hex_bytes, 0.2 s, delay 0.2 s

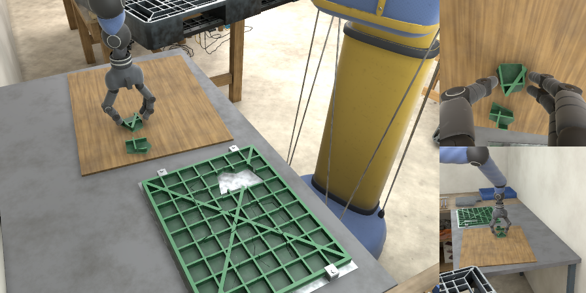R -276 710 977, 0 100 1, 88 -1 47, 59, tips 0 -41 177, 15 40 178, -15 40 178. Base. Camera 754, 0 65 76, 100 0 0

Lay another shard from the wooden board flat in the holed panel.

7FF80381C8008008009D2800800800800800800800800800800800800
